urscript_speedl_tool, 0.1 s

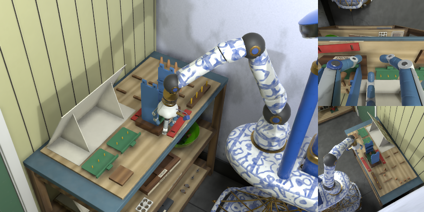R 28 1164 1177, -11 99 8, -89 -6 -46, 49, tips 0 -33 147, 28 16 147, -28 17 147. Base. Camera 1290, 0 67 75, 100 0 0

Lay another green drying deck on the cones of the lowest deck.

speedl(in_tool([0.026, 0.231, 0.048, -0.14, -0.22, -0.03]), a=5)
rq_move(167)
set_thumb([0.000, 0.000, 0.000])
set_index([0.000, 0.000, 0.000])
set_middle([0.000, 0.000, 0.000])
set_base([0.000, 0.000, 0.00])
